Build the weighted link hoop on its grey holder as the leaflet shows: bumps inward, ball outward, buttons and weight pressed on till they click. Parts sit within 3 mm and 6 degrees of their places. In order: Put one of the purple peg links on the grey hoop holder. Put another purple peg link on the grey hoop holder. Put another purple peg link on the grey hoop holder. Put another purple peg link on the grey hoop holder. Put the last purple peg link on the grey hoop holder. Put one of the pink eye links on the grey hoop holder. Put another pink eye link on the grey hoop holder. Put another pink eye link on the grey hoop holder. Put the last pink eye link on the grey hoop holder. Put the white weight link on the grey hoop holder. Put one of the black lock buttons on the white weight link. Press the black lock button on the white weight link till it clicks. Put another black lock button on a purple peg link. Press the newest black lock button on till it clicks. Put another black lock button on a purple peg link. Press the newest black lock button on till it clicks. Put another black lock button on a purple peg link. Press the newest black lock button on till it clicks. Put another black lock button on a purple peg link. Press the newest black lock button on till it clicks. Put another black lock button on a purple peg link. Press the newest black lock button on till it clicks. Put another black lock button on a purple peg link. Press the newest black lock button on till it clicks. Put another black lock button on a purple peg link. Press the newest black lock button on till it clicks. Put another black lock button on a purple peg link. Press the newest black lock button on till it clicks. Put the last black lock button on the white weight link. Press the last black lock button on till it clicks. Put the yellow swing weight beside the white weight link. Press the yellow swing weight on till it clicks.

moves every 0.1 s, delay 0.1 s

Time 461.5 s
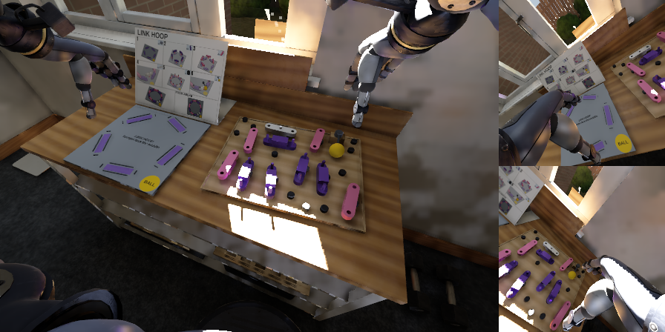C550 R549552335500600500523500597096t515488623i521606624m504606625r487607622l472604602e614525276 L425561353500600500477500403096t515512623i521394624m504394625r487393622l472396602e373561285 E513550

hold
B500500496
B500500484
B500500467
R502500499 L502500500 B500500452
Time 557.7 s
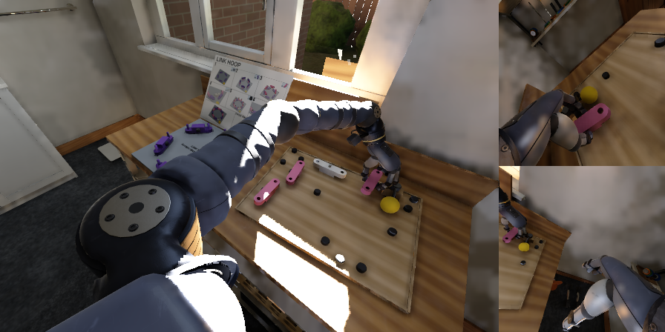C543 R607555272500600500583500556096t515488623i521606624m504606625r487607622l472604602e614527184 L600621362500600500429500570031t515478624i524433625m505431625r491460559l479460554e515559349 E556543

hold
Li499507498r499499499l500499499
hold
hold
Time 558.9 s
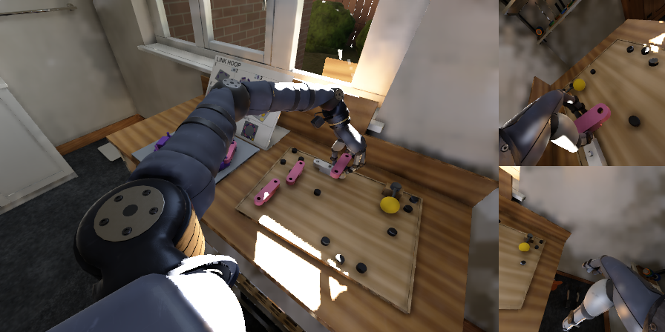C543 R607554272500600500583500556096t515488623i521606624m504606625r487607622l472604602e614527184 L570614375500600501423500564031t515478624i524433625m505431625r490458556l478458551e480552361 E556543

L438500521500493501500e443499499
L437500520500493500500e445501496
L436499520500492500500e447501492
L436499519499491501500e449501488
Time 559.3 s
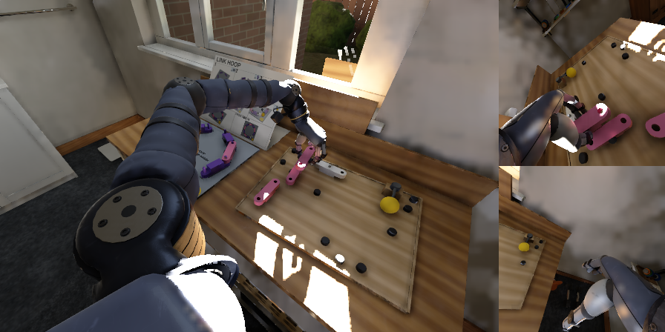C543 R607555272500600500583500556096t515488623i521606624m504606625r487607622l472604602e614527184 L543614385501600501417500555031t515478624i524433625m505431625r490458556l478458551e456552360 E556543

L436500517499490501500e452502486
L436500516500490500500e453502483
L436500515500489500500
L435500514500489500500
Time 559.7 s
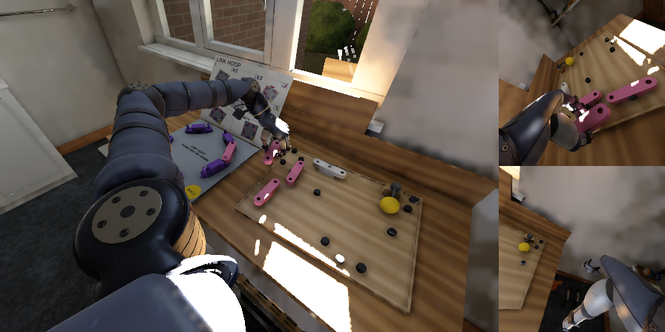C543 R607555272500600500583500556096t515488623i521606624m504606625r487607622l472604602e614527184 L515614392501600500409500542031t515478624i524433625m505431625r490458556l478458551e435553352 E556543

L435500512500488501500
L435500511500488501500
L435500510500487500500e468506474
L435499509500486500500
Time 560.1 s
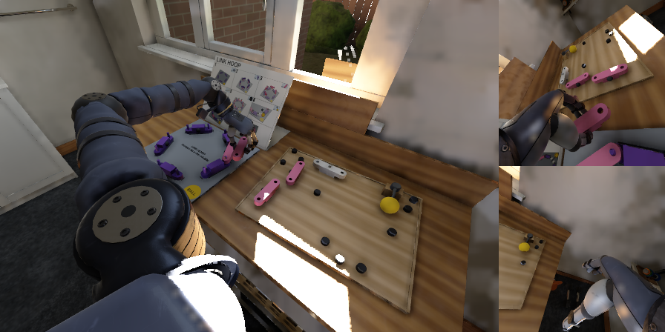C543 R607555272500600500583500556096t515488623i521606624m504606625r487607622l472604602e614527184 L491615397500600500404500528031t515478624i524433625m505431625r490458556l478458551e423554345 E556543

L434500508499486501500
L434500507499485501500
L434500506500484500500
L434499505500484500500
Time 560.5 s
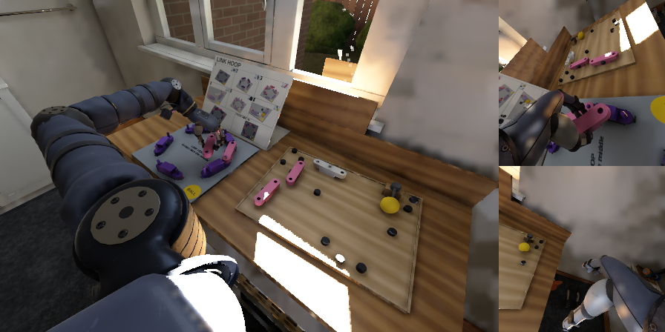C543 R607554272500600500583500556096t515488623i521606624m504606625r487607622l472604602e614527184 L459614401500600500400500503031t515478624i524433625m505431625r490458556l478458551e409556331 E556543

L434499503500484501500
L435500502500483501500
L435502501500483500500
L438505500500483500500t500485496m501507497r500499500
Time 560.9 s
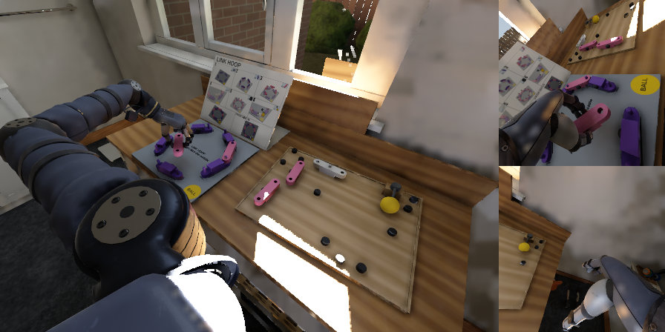C543 R607554272500600500583500556096t515488623i521606624m504606625r487607622l472604602e614527184 L431614403500600500402500479031t515478624i524433625m505431625r490458556l478458551e403557323 E556543

L457512500500488501500
L478517500500494501500
L493512500
hold
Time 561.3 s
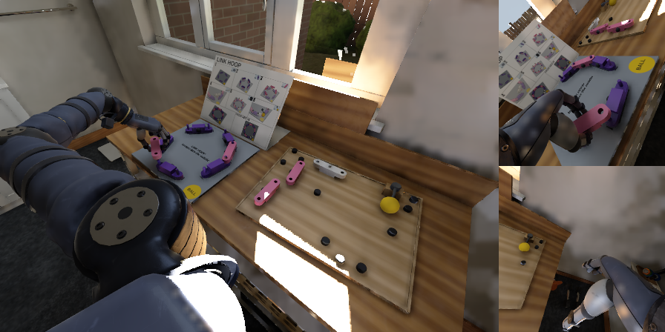C543 R607554272500600500583500556096t515488623i521606624m504606625r487607622l472604602e614527184 L416619403500600500406500465031t515478624i524433625m506431625r490457556l478458551e402558322 E556543

hold
hold
L500500500
hold
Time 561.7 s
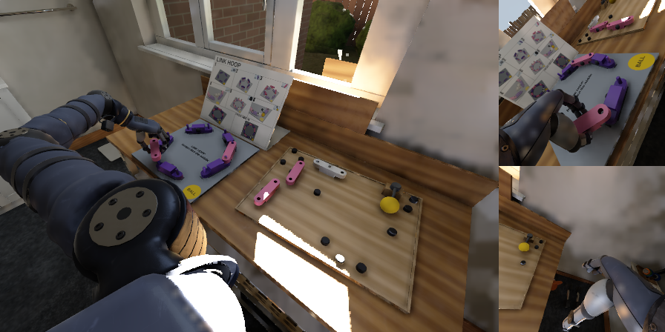C543 R607555272500600500583500555096t515488623i521606624m504606625r487607622l472604602e614527184 L415620403500600500406500465031t514478624i524433625m507431625r490457556l478458551e402559322 E556543

hold
hold
L501502500501498499500
L501504501501496499500
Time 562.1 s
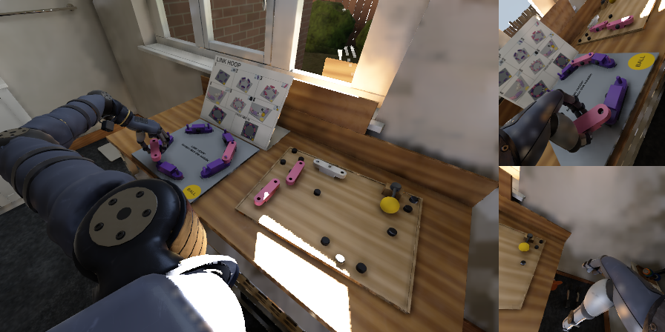C543 R607555272500600500583500555096t515488623i521606624m504606625r487607622l472604602e614527184 L415620403500600500407500464031t514478624i524433625m507431625r490457556l478458551e402559322 E556543

L500504501500497499500
L500503500
L500504500
L500504500t502485497
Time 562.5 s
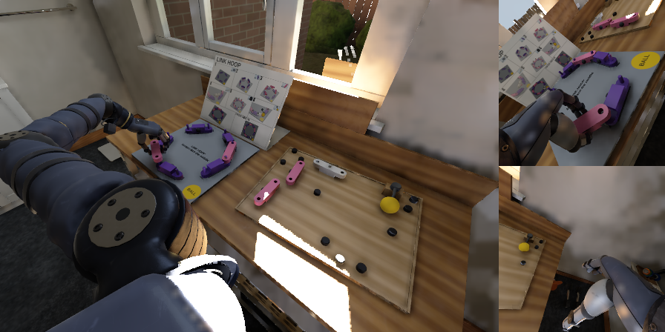C543 R607555272500600500583500556096t515488623i521606624m504606625r487607622l472604602e614527184 L415622403501600500408501461031t514478624i524433625m507431625r490457556l478458551e402560321 E556543

L500506500
L500509499
L500510500
L500509500
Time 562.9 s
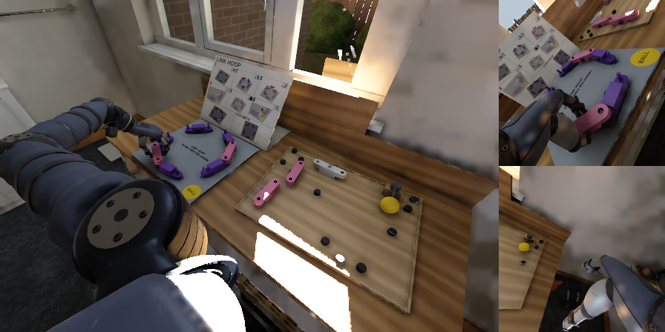C543 R607555272500600500583500556096t515488623i521606624m504606625r487607622l472604602e614527184 L415625403501600500408501461031t515478624i524433625m507431625r490457556l478458551e402561321 E556543

L500507500
L500505500
hold
L500501500
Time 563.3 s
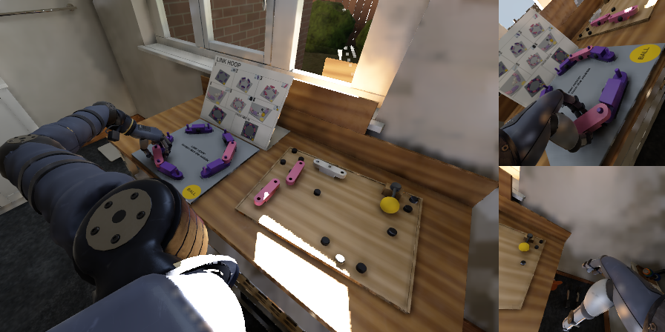C543 R607555272500600500583500556096t515488623i521606624m504606625r487607622l472604602e614527184 L415628403501600500408501461031t515478624i524433625m507431625r490457556l478458551e403562322 E556543

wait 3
L500500499t501492499i499504499m500504499
Lt500501500i500501500m500501500
L500499500t500501500i500498500m500498500
L500496500t500502500i500497500m500497500
L500490500t500503500i500496500m500496500
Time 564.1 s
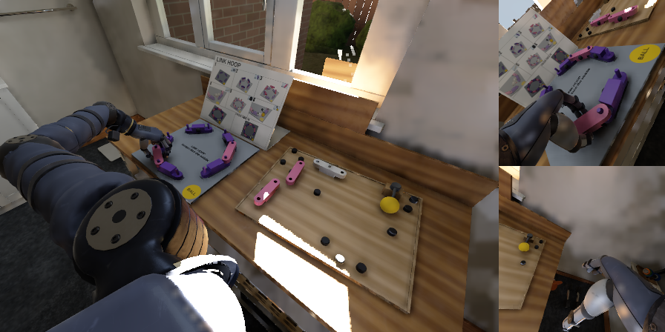C543 R607555272500600500583500555096t515488623i521606624m504606625r487607622l472604602e614527184 L415628403501600500408501461034t515480624i524432625m506430625r490457556l478458551e403562322 E556543

L502483499t500507500i500490500m500492500r500501502l500501501
L512475495500504500500t500512500i500485500m500487500r500502504l500500503
L525472489500508500500t500508500m500489500r500501503l500501503
L541481482500513500500r500501506l501503504
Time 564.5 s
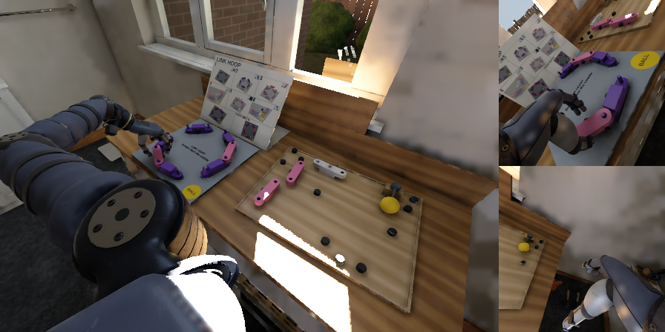C543 R607554272500600500583500556096t515488623i521606624m504606625r487607622l472604602e614527184 L419620402501600500406501465057t515490624i524418626m507418625r490459559l478459553e401558319 E556543

L554492477500517500500t500501500l501502504
L561498474500519500500r500501505l501501503
L562500474500519500500r500500502
L562500474499519500500r500500502l500500502
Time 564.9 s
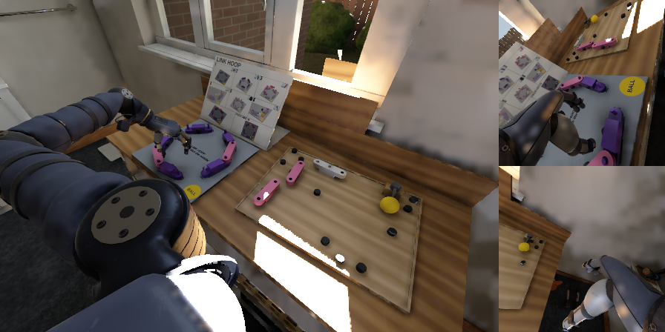C543 R607555272500600500583500555096t515488623i521606624m504606625r487607622l472604602e614527184 L442616392500600501401501489062t515492624i524415625m507415625r490460565l479461558e400557317 E556543

L562500474499520500500
L562500474499520499500
L562500474500519499500
L561500474500519500500
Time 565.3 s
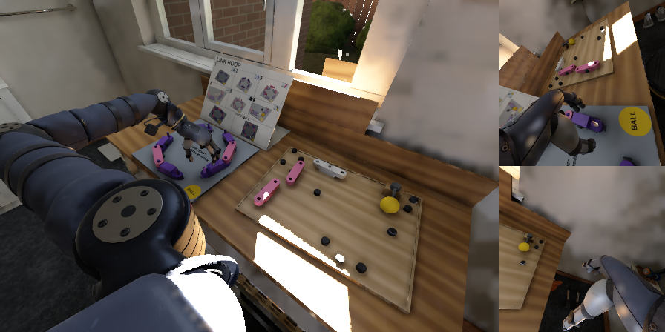C543 R607555272500600500583500555096t515488623i521606624m504606625r487607622l472604602e614527184 L468616380500600500402500518062t515492624i524414625m507415625r490460566l479461559e404555324 E556543

L561500473500519500500
L561500474500519499500
L561500474500519499500
L561503474500519500500
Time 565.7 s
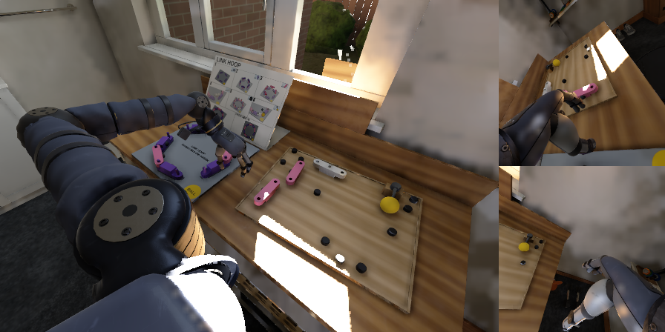C543 R607555272500600500583500555096t515488623i521606624m504606625r487607622l472604602e614527184 L491616371500600500409500541062t515492624i524414625m507415625r490460566l479461559e411554334 E556543

L557508476500518500500
L540515483500513500500
L520518491500506499500
L506512497500502499500
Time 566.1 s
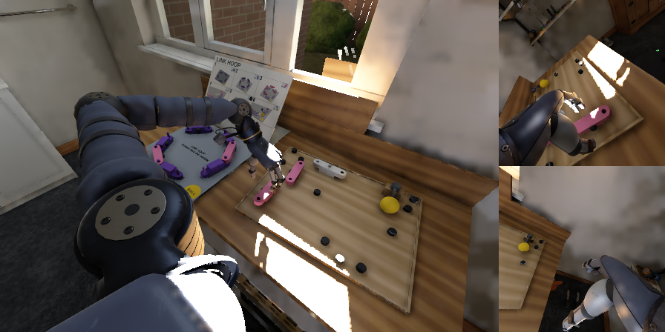C543 R607555272500600500583500555096t515488623i521606624m504606625r487607622l472604602e613527184 L514621360499600500423499563062t515492624i524414625m507415625r490460566l479461559e428554348 E556543

L500505499
hold
hold
hold
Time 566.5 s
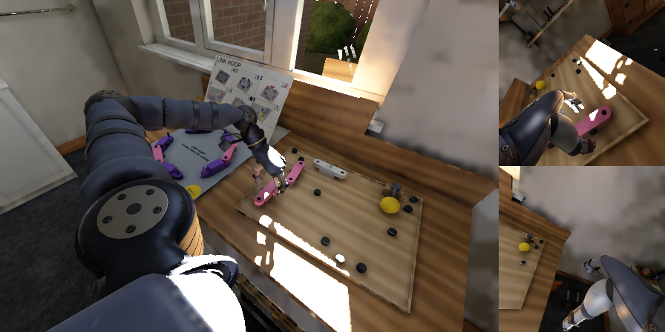C543 R607554272500600500583500556096t515488623i521606624m504606625r487607622l472604602e614527184 L515623360500600500423500564062t515492624i524414625m507415625r490460566l479461559e429554349 E556543

L500499500
hold
hold
L501509501t500495500i500504500m500504500
L501518501i500505500m500505500
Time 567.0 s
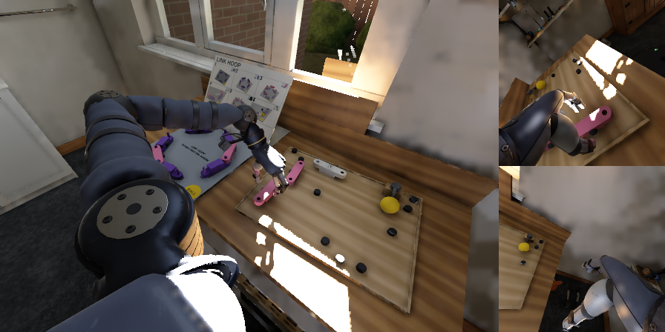C543 R607555272500600500583500555096t515488623i521606624m504606625r487607622l472604602e614527184 L515624360500600500423500564060t515491624i524415625m507416625r490460566l479461559e429554349 E556543

L500519501500499500500t500495500i500505500m500505500
L499515500t500496500i500505500m500505500
L500508500t500496500i500505500m500505500
Lt500496500i500505500m500505500
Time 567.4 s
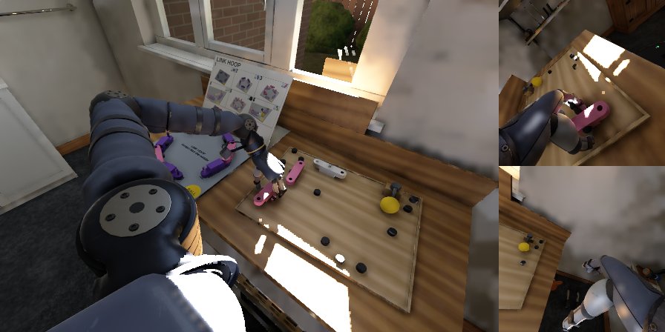C543 R607555272500600500583500555096t515488623i521606624m504606625r487607622l472604602e614527184 L515631360500600500423500564049t515485624i524421625m507422625r490460566l479461559e431555350 E556543

Lt500496500i500505500m500505500
L500500500t500496500i500505500m500505500
Lt500496500i500505500m500505500
Lt500496500i500505500m500505500
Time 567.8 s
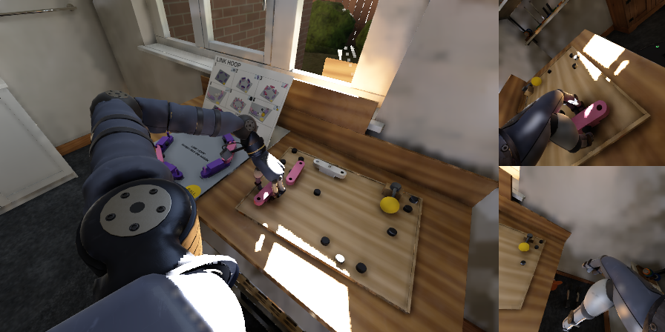C543 R607555272500600500583500555096t515488623i521606624m504606625r487607622l472604602e614527184 L515631360500600500423500563038t515481624i524428625m506428625r490460566l479461559e431555350 E556543

Lt500501500i500505500m499500500
Lt500497499i500501499m500501499
Lt501490498i499503499m500504498r500500498l500499498
Lt501484497i499505499m500506498r500500497l501500497
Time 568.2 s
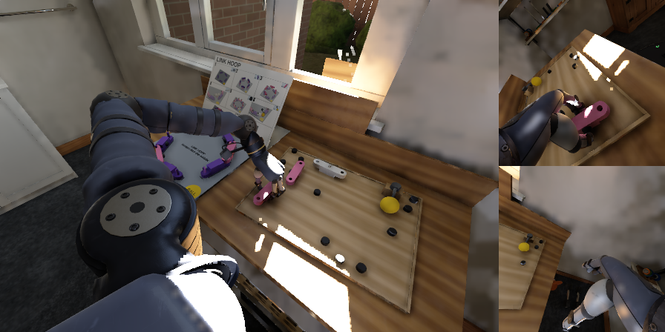C543 R607555272500600500583500555096t515488623i521606624m504606625r487607622l472604602e614527184 L515631360500600500423500563036t515481624i524430625m506430625r490460566l479461559e431555350 E556543

Li499506499l501499497
L500499499i499508498m500507498r500500497l501499498
L500494500r500500497l500500498
L500487500l500500498
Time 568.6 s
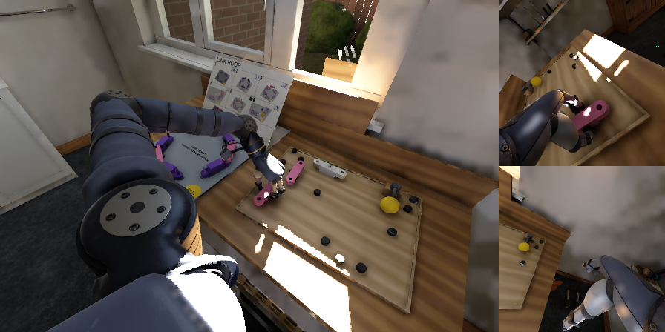C543 R607555272500600500583500555096t515488623i521606624m504606625r487607622l472604602e614527184 L515630360500600500423500563034t515479624i524431625m507430625r490460562l479460555e431555350 E556543

L500476500r500500497l500500498
L500469499
L500477500t501486497r500499497l500499498
hold
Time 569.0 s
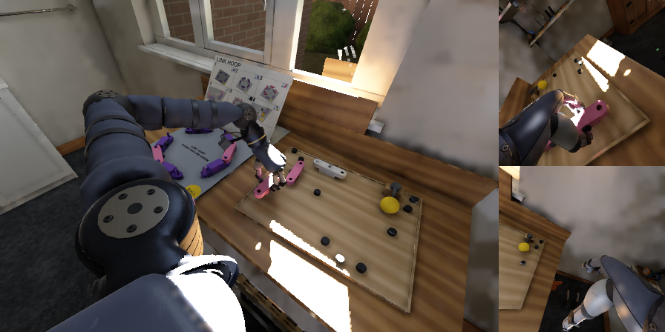C543 R607554272500600500583500556096t515488623i521606624m504606625r487607622l472604602e614527184 L515620360500600500423500563034t515479624i524431625m507430625r491459559l479460553e428554348 E556543

L500499500
Lr499499498l500499499
hold
hold
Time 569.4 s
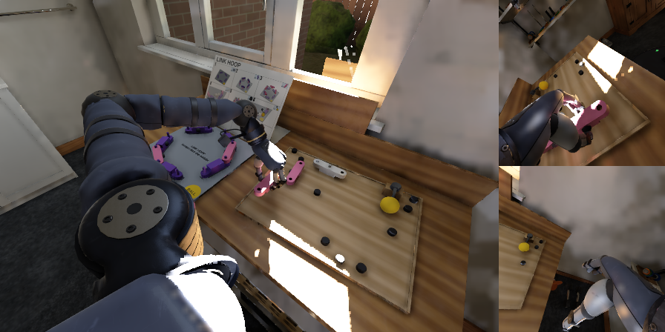C543 R607555272500600500583500556096t515488623i521606624m504606625r487607622l472604602e614527184 L515620360500600500423500563034t515479624i524431625m507430625r490458556l478458551e428554348 E556543

L497492506500497500500
L491485515500492500500
L481487532500482500500
Re500500500 L472494546500473500500e481504486
